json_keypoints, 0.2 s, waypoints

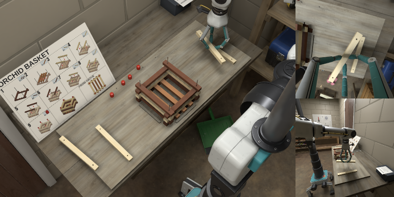R 429 -439 119, 1 0 -100, -28 -96 -1, 26, tips 0 -17 199, 17 10 200, -18 10 199. Base. Camera -75 430 1264, 38 -36 -85, -70 -71 -1
{"arm": {"points": [428.3, -439.6, 239.3, 435.4, -417.1, 119.4, 422.5, -461.1, 119.2], "thumb": [0.0, -17.4, 198.8], "index": [17.4, 10.2, 199.7], "middle": [-17.8, 10.0, 199.5]}, "base": [0.0, 0.0, 0.000]}

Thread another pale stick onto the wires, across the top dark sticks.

{"arm": {"points": [438.7, -384.9, 279.3, 447.3, -372.4, 159.3, 429.7, -397.8, 159.4], "thumb": [0.0, -2.7, 194.3], "index": [13.3, -1.2, 197.0], "middle": [-13.2, -1.5, 196.7]}, "base": [-0.1, 0.0, 0.000]}
